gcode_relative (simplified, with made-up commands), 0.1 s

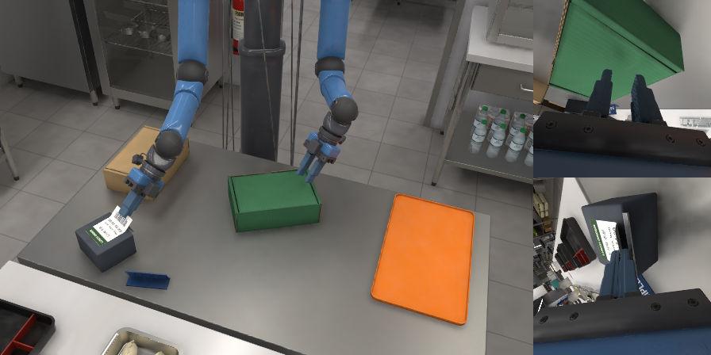R 631 -408 104, 48 -56 -68, -44 51 -74, 0. L 510 102 125, 26 -46 -85, 84 54 -3, 28. Base. Camera 1646 -105 1111, -75 6 -66, 5 100 3

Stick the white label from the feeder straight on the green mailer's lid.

T1 G91 G1 X2.6 Y-3.2 Z8.4 A0.0 B0.0 C0.0 S0.0
